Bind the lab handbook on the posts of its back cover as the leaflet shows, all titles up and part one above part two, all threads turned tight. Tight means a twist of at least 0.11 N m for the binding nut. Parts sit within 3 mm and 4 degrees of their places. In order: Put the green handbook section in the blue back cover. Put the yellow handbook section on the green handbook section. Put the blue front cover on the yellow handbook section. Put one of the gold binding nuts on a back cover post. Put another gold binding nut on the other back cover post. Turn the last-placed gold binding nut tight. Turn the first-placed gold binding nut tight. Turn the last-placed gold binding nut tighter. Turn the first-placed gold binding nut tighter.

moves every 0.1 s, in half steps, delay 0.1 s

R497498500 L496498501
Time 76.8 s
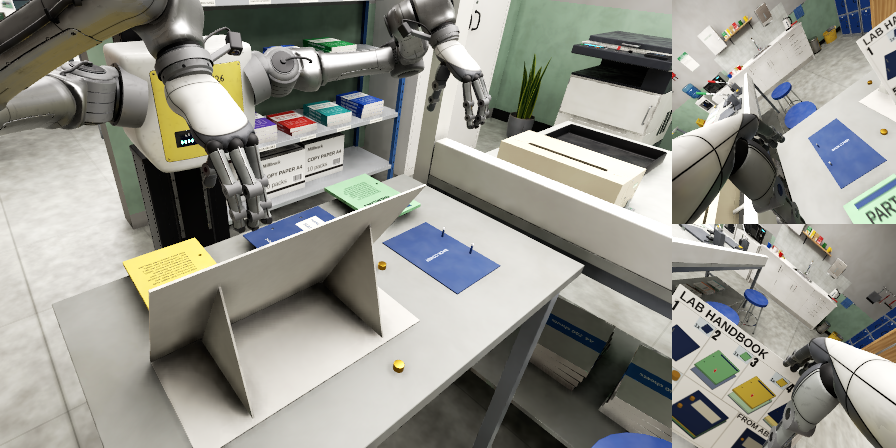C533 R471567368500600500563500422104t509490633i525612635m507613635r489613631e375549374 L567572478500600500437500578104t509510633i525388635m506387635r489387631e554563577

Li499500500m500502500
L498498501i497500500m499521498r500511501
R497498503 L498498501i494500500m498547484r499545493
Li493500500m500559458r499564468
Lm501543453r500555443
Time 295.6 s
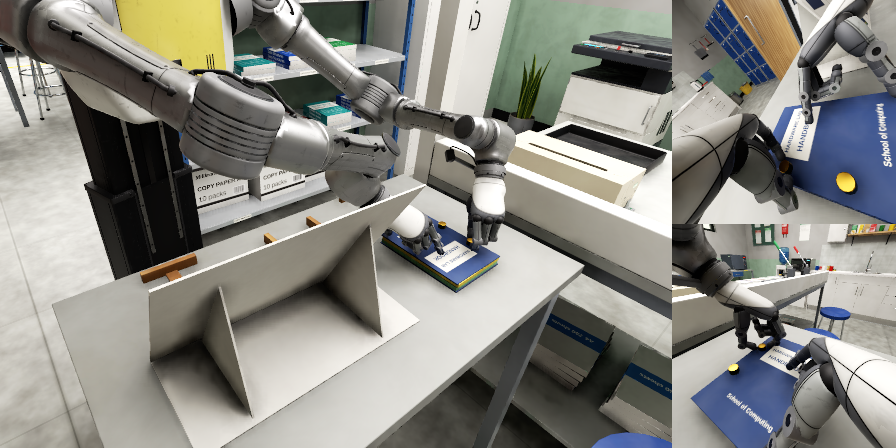C533 R550630438530585544581502441075t508487632i516610635m507547581r489543572e471544370 L582633440500600499492501600012t516469622i518430623m507453578r489457569e524587532

L497500497497386497500i501505500
L496498498497424497500t501495500
L497498497499466496500t501495500i501505500
Lt500499499i500505500
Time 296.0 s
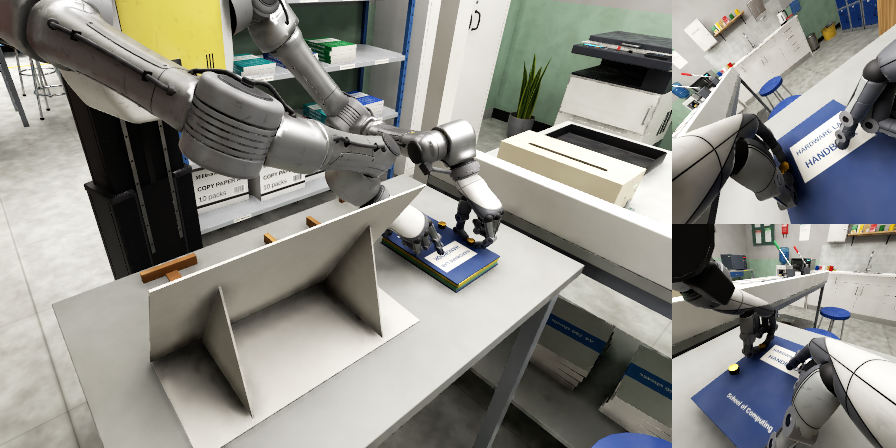C533 R550630438530585544581502441075t508487632i516610635m507547581r489543572e471544370 L582633440501600497435503576007t517466623i519433624m507453580r489457572e512598529

L500502500t500498499i500501499
Lt500494498i500504498m500500499r500500498
Lt501490497i501507496m500500496r500500497
Lt501489497i501509496r500500497
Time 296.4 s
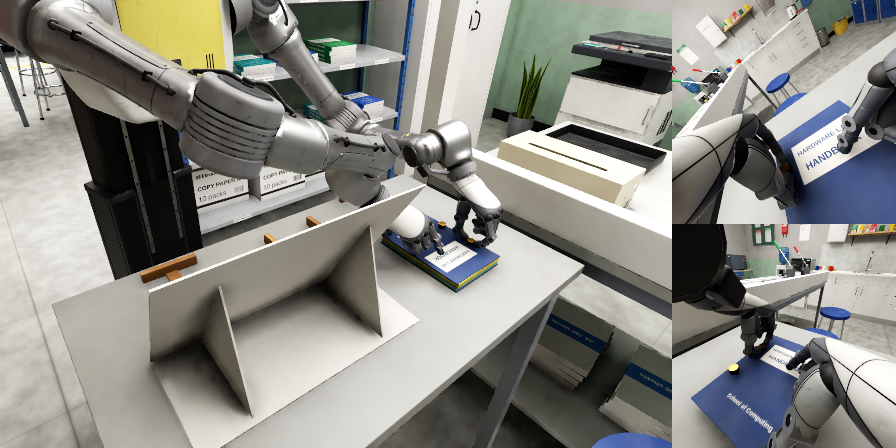C533 R550630438530585544581502441075t508487632i516610635m507547581r489543572e471544370 L582633440503600497433504574005t517465622i519435623m507453580r489457571e511599528

L499502498t501490497m500500497r500500497
Lt501490497m500500497r500500497
Lt501490497m500500497r500500497
Lt501490497m500500497r500500497
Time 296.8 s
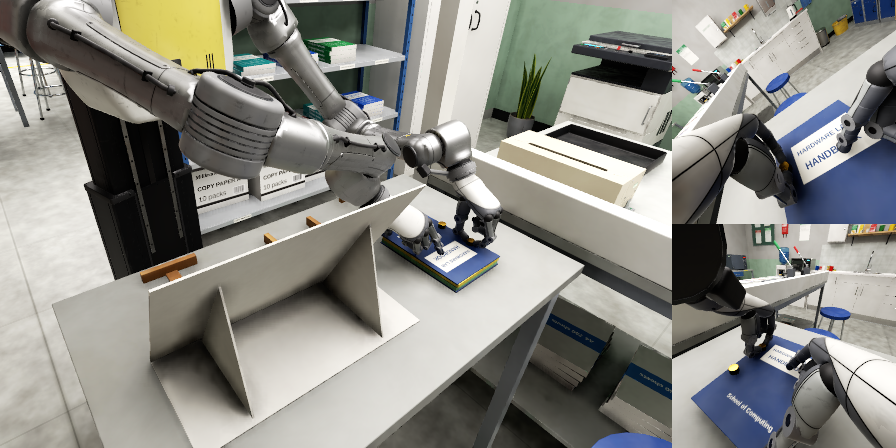C533 R550630438530585544581502441075t508487632i516610635m507547581r489543572e471544370 L582633440503600498433504574004t517464622i519435623m507453575r489457567e511599528

Lt501490497m500500497r500499497
Lt501490497m500500497r500499497
Lt501490497m500500497r500499497
Lt501490497m500500497
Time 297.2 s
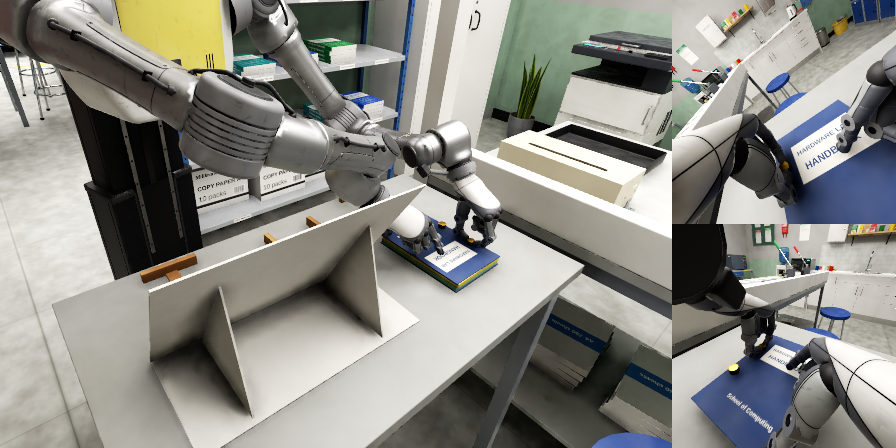C533 R550630438530585544581502441075t508487632i516610635m507547581r489543572e471544370 L582633440503600498433504574004t517464622i519435623m507453571r489456563e511599528

L500500500500494500500t501490497m500499498r500499498
L500500500500482500500t500490497m500499498
L500502497500510500500t500491497m500499499r500498499
L500502497501564502500t500491497
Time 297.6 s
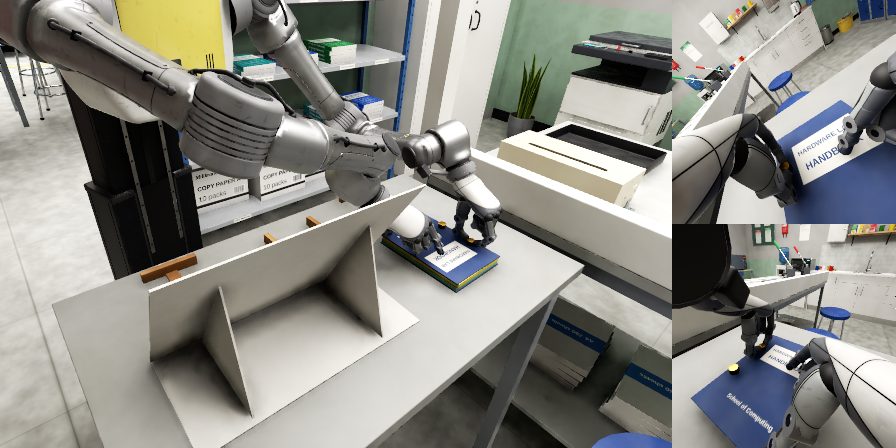C533 R550630438530585544581502441075t508487632i516610635m507547581r489543572e471544370 L582633440503600497429504570004t517464622i519435623m507452568r489455561e510600527

L502502499501604502500t500491497e583418542
L503502500500616500500t500490497
L504502499498618501500t500491498e587412479
L503500497500618503500t500490498
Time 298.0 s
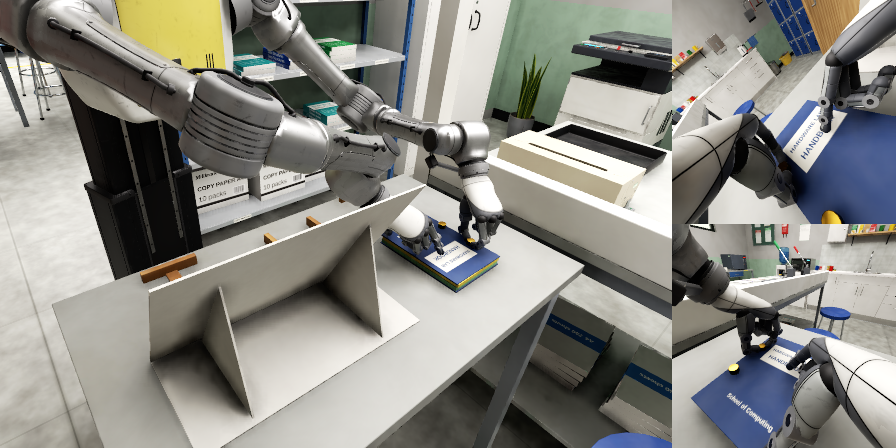C533 R550630438530585544581502441075t508487632i516610635m507547581r489543572e471544370 L582633440502600498481502598004t517464621i519436623m507452568r489453560e523587533

L502500496500618503500t500491498
L502500496500618503500t500490498
L502502496500618503500t500491498
L502502496501620502500t500491498
